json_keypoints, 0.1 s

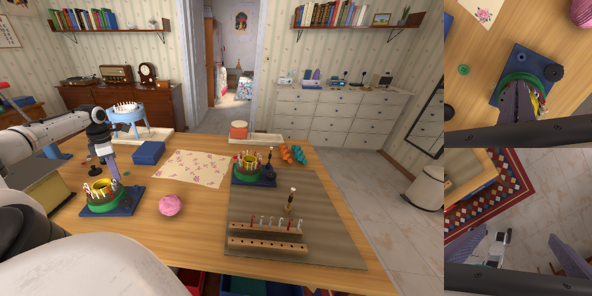R 432 -250 384, 0 0 -100, 0 -100 0, 128. L 208 740 110, 0 0 -100, -17 -99 0, 3. Base. Head 46 32. Camera 133 64 572, 59 61 -52, 72 -70 0
{"right": {"points": [432.5, -250.6, 503.5, 432.5, -176.5, 383.6, 432.4, -324.5, 383.4]}, "left": {"points": [208.6, 739.7, 229.6, 206.5, 728.4, 109.6, 210.3, 750.9, 109.6]}, "base": [0.0, 0.0, 0.000], "head": [0.798, 0.551]}

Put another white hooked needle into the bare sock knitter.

{"right": {"points": [432.6, -250.6, 503.3, 432.6, -176.5, 383.4, 432.5, -324.5, 383.3]}, "left": {"points": [208.5, 739.7, 224.0, 206.7, 729.8, 104.0, 210.1, 749.5, 104.0]}, "head": [0.796, 0.553]}
